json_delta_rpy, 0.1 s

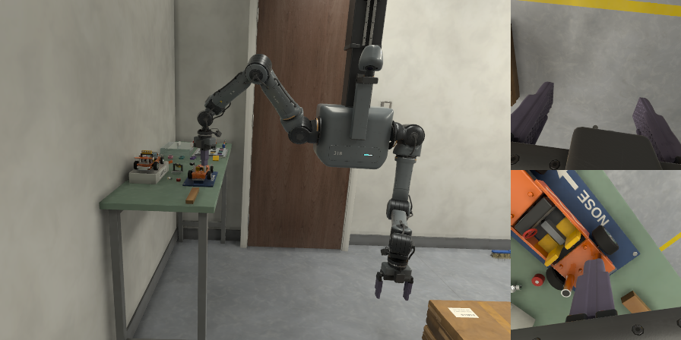R 39 -681 950, 0 0 -100, 45 89 0, 0. L 451 103 582, 0 0 -100, 0 -100 0, 94. Base. Camera 1591 -397 1325, -97 -3 -25, -4 100 5

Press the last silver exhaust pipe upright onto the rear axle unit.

{}
